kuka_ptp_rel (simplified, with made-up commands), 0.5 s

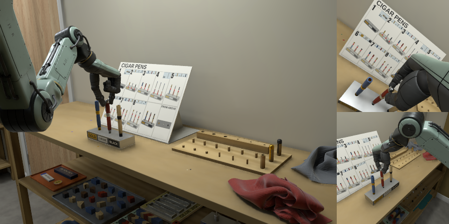R joints -59 13 109 -24 -91 33, 422 437 162, 3 1 -100, 95 32 3, 4, tips 19 40 148, 21 72 150, 8 54 78, -13 51 70. Torso joints 766. Camera 134 -702 414, 41 88 -26, 90 -43 -4

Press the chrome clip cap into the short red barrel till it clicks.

PTP_REL {A1 0.18, A2 -0.81, A3 1.23, A4 0.09, A5 -0.33, A6 -0.31}
GRIP(0.0)
